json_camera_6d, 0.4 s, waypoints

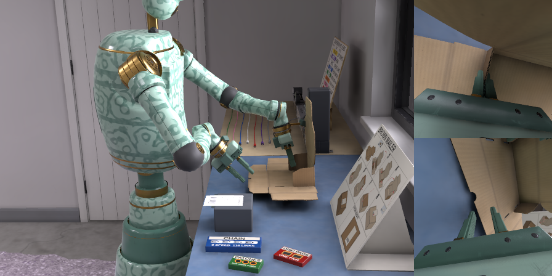R 139 131 1896, 72 68 13, 68 -68 -26, 33. L 325 95 2030, 31 94 14, -8 17 -98, 2. Base. Camera 702, -4 -96 -28
{"right": {"position": [0.139, 0.131, 1.896], "rotation": [0.090, -0.279, 0.956, 0.684, -0.680, -0.263], "gripper": 0.033}, "left": {"position": [0.325, 0.095, 2.030], "rotation": [0.946, -0.297, -0.129, -0.080, 0.174, -0.981], "gripper": 0.002}, "base": [0.000, 0.000, 0.000]}

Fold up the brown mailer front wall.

{"right": {"position": [0.151, 0.144, 1.900], "rotation": [0.089, -0.281, 0.956, 0.681, -0.683, -0.264], "gripper": 0.033}, "left": {"position": [0.327, 0.108, 2.036], "rotation": [0.951, -0.284, -0.127, -0.077, 0.180, -0.981], "gripper": 0.000}, "base": [0.000, 0.000, 0.000]}
